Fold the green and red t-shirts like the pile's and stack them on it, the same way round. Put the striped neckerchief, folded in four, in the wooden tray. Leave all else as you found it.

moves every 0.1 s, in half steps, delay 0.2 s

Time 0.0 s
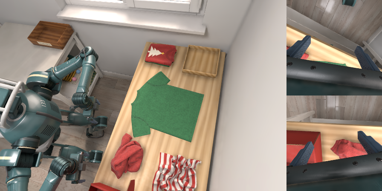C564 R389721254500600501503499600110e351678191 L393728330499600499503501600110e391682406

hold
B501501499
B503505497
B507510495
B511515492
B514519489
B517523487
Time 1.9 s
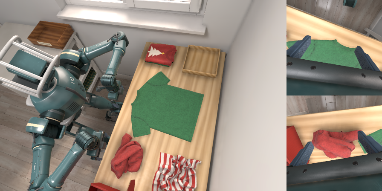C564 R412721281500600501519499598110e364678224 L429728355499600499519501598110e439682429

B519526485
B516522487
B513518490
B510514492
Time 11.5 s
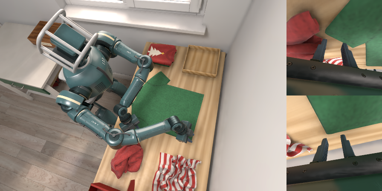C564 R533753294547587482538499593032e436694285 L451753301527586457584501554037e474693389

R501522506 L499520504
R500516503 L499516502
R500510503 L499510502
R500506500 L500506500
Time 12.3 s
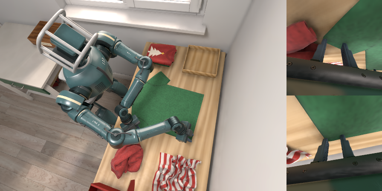C564 R533758295547587482538499593029e437697286 L450758302527586457584501554037e474696390

R500510500499500502497 L500508500502500501497
L502508501
R500510500499500502497 L503508502502500501495
R500510503 L505506503
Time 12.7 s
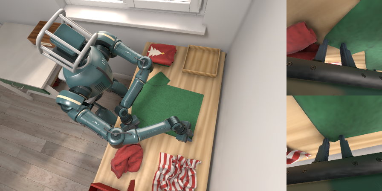C564 R533758295547586482538499593026e437697286 L450759302527586457584501554031e474696389

R500508503500500503497 L505506503502500501495
R500510503 L507506505
R500510503500500500497 L507508505500500500496
R500510503500500500500 L508506503
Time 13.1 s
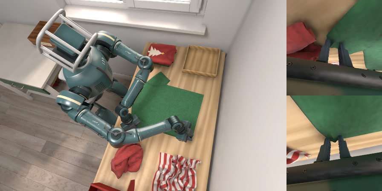C564 R534758295547587482538499593020e437697286 L451758303526586457584501554021e474696390

R500510503499500502497 L508506503502500501496
R500510503500500503500 L508506503
R500510503500500503493 L507508505502500501493
R503510507502500501493 L508506506503500500493
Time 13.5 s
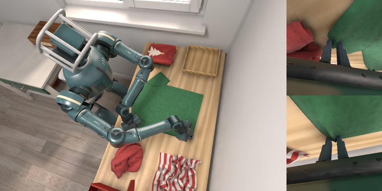C564 R534758296547586482538499593014e437697287 L452758303526586457584501554014e475696391

R501510508 L510506507
R501510508
L505508503500498500500
hold
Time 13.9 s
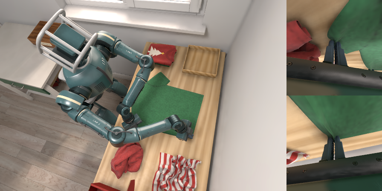C564 R534758297547586482538498592005e438697287 L453758304526587457584501554005e475696392

hold
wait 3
R500506503499498502500 L505498503502498501500
R500502503 L505488506500496503500
R501494506497500500500 L506474509498494506500
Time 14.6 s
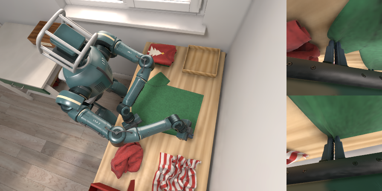C564 R534758297547586482538499592005e438697288 L453758304527586457584501554005e476696392

R501488506497500500500 L506464512497492508500
R501482506494500501500 L507458515497490508500
R502480504494500501495 L509454518497490508500
R503480507494500501500 L508454523497490508500
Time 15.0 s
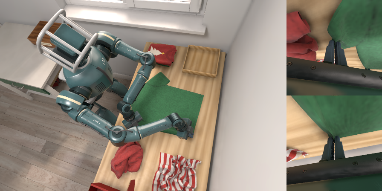C564 R535757298547586480538501593005e438696288 L454753306525587457581505558005e477694394

R504482505496500499500 L511456527497488508500
R503482507496500499500 L511460530496488509500
R503482507493500500500 L513462531496490509500
R503484509493498500500 L515464535496490509500
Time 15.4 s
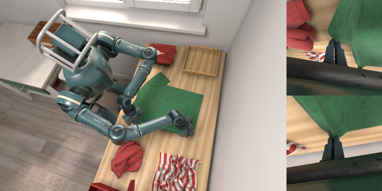C564 R535753299546586477538505593003e439694290 L457743311523587457575511565004e480690400

R503486509494498501500 L515466537497488508500
R503486509494500501500 L515472537497488508500
R505486511496500499500 L516476540496488509495
R505490511494500498500 L518480544496488509500
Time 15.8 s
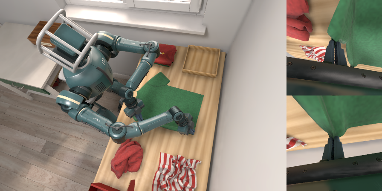C564 R536749301546585474537509593003e440692291 L460735319521588457569518570004e484687408

R505492511493500500500 L518482544496488509500
R504494512494500501500 L517486546498488510500
R504494512494500501500 L518492547498488510500
R505496511493500500500 L517498549496488509500
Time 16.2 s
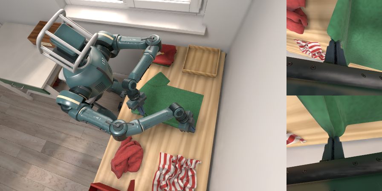C564 R537747304546583470537513592003e442691294 L464731328519588456561525575003e488686418

R506498512493500500500 L517502549496488509500
R505500513496500499500 L518506547496488509500
R504502512496500499500 L518512547496488509500
R504504512493498500500 L517518546496488509500
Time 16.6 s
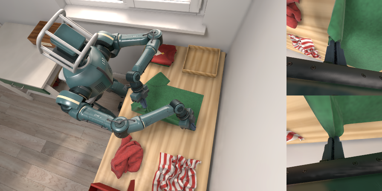C564 R538746306546582466537517591003e443690297 L468730338517588455552531579003e490687430

R504506512493498500500 L516522543498488510500
R505508511494500501500 L516526540498488510500
R503510509494500501500 L516530540496488509500
R503512509493500500500 L514534539496488509500
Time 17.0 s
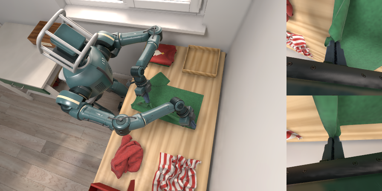C564 R539747309547580463536521591003e445690300 L472734348514588454543537583003e490691443

R503514509 L512538535497488508500
R503514509496500499500 L511540530497490508500
R503514507493500500500 L509542528496490509500
R503516507493498500500 L509544526496488509500
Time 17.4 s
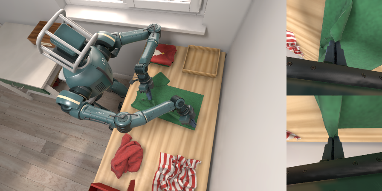C564 R539750311547579460536524590003e446692304 L475742356513587453533541585003e488697454

R503516507494498501500 L507546522496488509500
R500516503496500499500 L506542516497490508500
R500514503496500499500 L505536511498492506500
R500510503 L504526508498494506500
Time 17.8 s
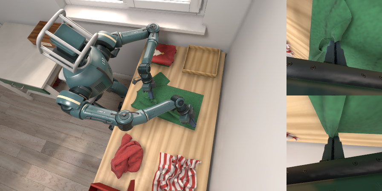C564 R540753312547577457535528589003e447694307 L477751361511587451523546586003e486703461

R502506501497500500500 L501518506498494503500
L500510503
hold
hold
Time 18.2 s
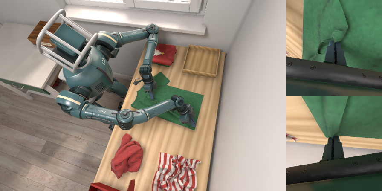C564 R540755313547576455535530589003e447695309 L477756362511586450518548586003e484706464

hold
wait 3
L498492496503502500500
R500498497502500501500 L496486492506504499500
R500496497503500500500 L495478487508506499500
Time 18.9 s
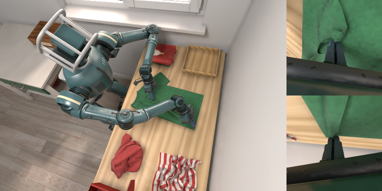C564 R540755312547576455536530589003e447695309 L477757362511586450518547586003e484707464

R500494497504500498500 L494472481511508495500
R498494496504500498500 L492466477512510494500
R498494496504500501500 L491464474513510495500
R499494494504500501500 L489462473513510495500
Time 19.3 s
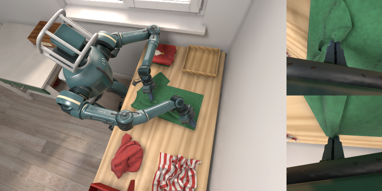C564 R540754312547577457536528589003e447695307 L476751359510589456524541588003e486704459

R497494493504502501500 L489462473515510493500
R497494493506502499500 L491464472513510492500
R497494493 L491466472513510492500
R497494493506500499500 L489464470513508495500
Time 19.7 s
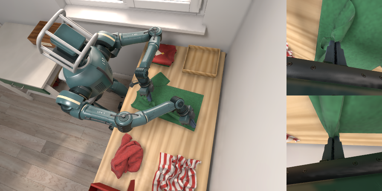C564 R539753311547579460536525590003e446694305 L474743353511593464532531589003e489697447

R497492493506500499500 L487460469512506494500
R499492492506500499500 L488458468512504494500
R497494493506500499500 L490458469512504494500
R497494491508500499500 L488462468512506494500
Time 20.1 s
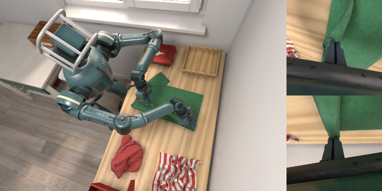C564 R539751309548580463537521591003e445693302 L471735347514595472539521590003e490690435

R497494491508500499500 L488466468512506494500
R497496491507500497500 L488474468512506494500
R496498492506500499500 L488484468510506492500
R497500491506500499500 L486502464509506494500
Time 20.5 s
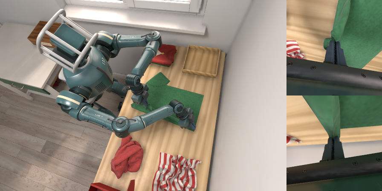C564 R538750307549581467537515592003e444692298 L468727340518596480543511590003e488683422

R497504491 L484516460506506495500
R495508489504500498500 L484530460503506495500
R495508489 L486536464503504495500
R497504493503500500500 L493524478
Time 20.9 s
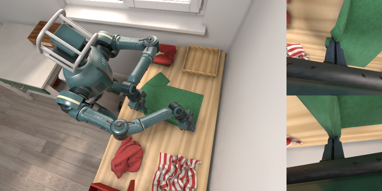C564 R537750306549582470537512592003e442692295 L465729332521597484547504588003e484680411

L499506494497502500500
R503496507497500500500 L507486517495498504500
R505492511 L512474535493494507500
R505492513496500502500 L516476540490492508500
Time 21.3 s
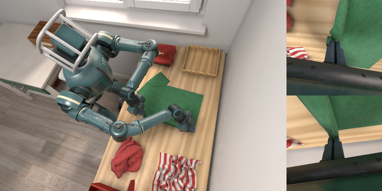C564 R537751304550582471537510592003e441692293 L464732329522596484549504587003e483682406

R505496511494500501500 L514488539490492508500
R503500509493500503500 L512504535487492508500
R503502509493500503500 L510516531487490508500
R504506508494500501500 L511526530486490510500
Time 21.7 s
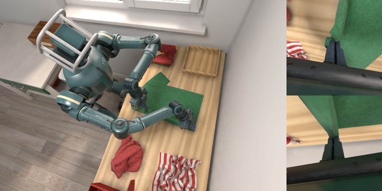C564 R538750307549581468537514592003e443692296 L467728337518596478543513589003e487682417

R503508507493500500500 L509532528486490510500
R501508506492500501500 L511536530487490508500
R503506507493500503500 L511538530485488507500
R503508507494500501500 L509538528484490509500
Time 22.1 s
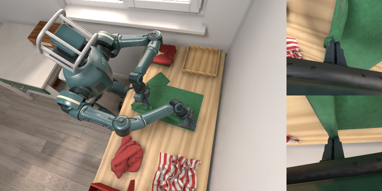C564 R539751309548580464537519591003e444692300 L469734343513594469535525590003e490688429

R503508507493500500500 L509534528484490509500
R503508507492498501500 L510532531485490507500
R503506507493498503500 L510532531487492505500
R503506507494500501500 L510532531488494504500
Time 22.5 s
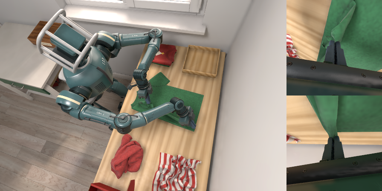C564 R539753310547578460536524590003e446693303 L472742349511591460526536589003e490696441

R501506508494500501500 L513532531488494504500
R501508508492500501500 L512532532485492504500
R503508507492500501500 L512532532485492504500
R503506507494500501500 L509528528488494504500
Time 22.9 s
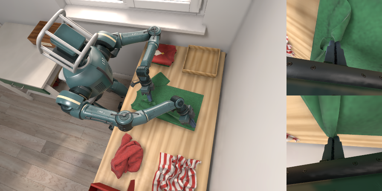C564 R540754311547577457536528589003e447694307 L475749356511587452521546587003e488702454

R502504504494500501500 L508524523491494503500
R502504504 L506518516493496503500
L505512511493498503500
R500502500 L503506507
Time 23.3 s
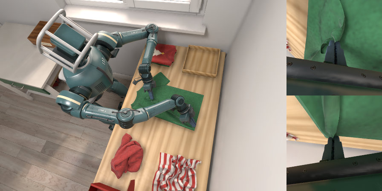C564 R540756313546576453535533588003e448696310 L477755362511583445515553583003e483707466

hold
L500500500
hold
hold
R502500501 L504502508
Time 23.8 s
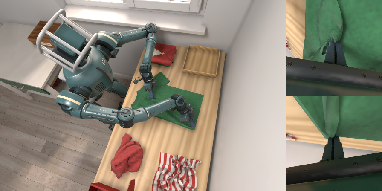C564 R540756313546576453535533588003e448696311 L477756363510582443514555582003e481709469

R502502504 L506504516500500500510
R503502507 L506502516500500500504
R503500507500500500510 L504500512
R503500507500500500506 L504500508500500500497
R501498508499500502507 L505498511500498500511
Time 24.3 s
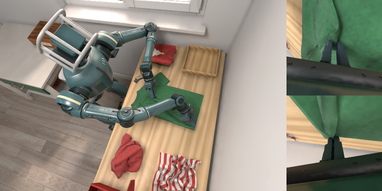C564 R541756314546576453535533588003e448696312 L478756365510582443514555582012e480708472

R501496508 L506496512
R500494507498500499509 L508494513500498500506
R500494510 L508492513
R499496504498500499504 L499498504498500499504 B500500500
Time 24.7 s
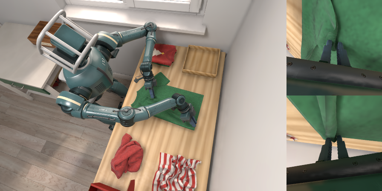C564 R541756314545576453535533588015e449697314 L478756365510582443515555582014e480708472

hold
hold
hold
hold
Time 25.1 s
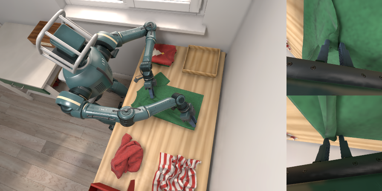C564 R541755314546575453535533587024e449696314 L478755365509581443515556582024e480708472

L500500503
L498500496
L495500489
L496500485
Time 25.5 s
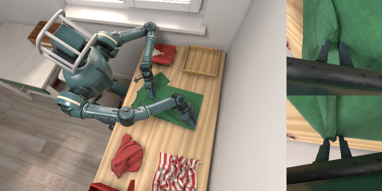C564 R541756315546575453535533587024e449697314 L477755365510582443515555582024e480708472

L496498488
L499498494
hold
hold
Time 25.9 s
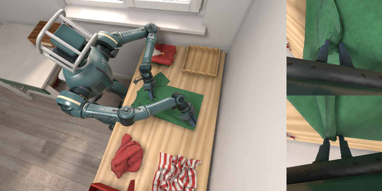C564 R541756315546575453535533587024e449697314 L476755363510582443515556582024e481709469

R500498500
R500492503502500501500 L500494500504500498500
R502486504504500501505 L502486501509500497505
R504476505504500501500 L504476501516502494500
R501470506507502500500 L509472501522502493500
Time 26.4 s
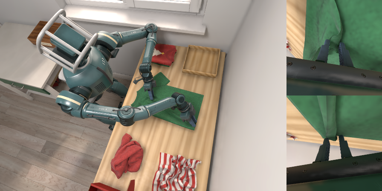C564 R541755315546576453535533587024e449696314 L477755363510582444515555582024e482708468

R498462503509502501500 L517466500523504492500
R494460498510502502500 L523462502524504490500
R480458493513500502500 L533458501525504488500
R465456490515502503500 L543456501526504487500
